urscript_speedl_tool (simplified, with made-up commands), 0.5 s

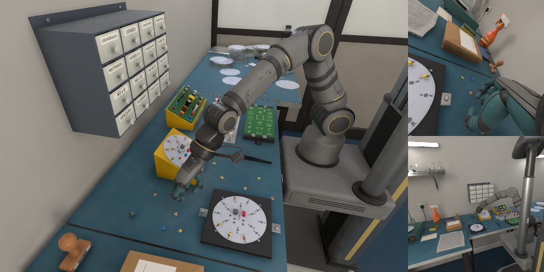R -33 455 377, 1 100 0, -80 1 -60, 12, tips 14 22 91, 15 57 92, 6 36 62. Base. Camera 488, 1 58 82, 100 -1 0

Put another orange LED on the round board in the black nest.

speedl(in_tool([-0.108, 0.088, 0.021, -0.01, -0.01, 0.64]), a=5)
rq_move(218)
set_thumb([0.000, 0.000, 0.000])
set_index([0.000, 0.000, 0.000])
set_middle([0.000, 0.000, 0.000])
set_base([0.000, 0.000, 0.000])
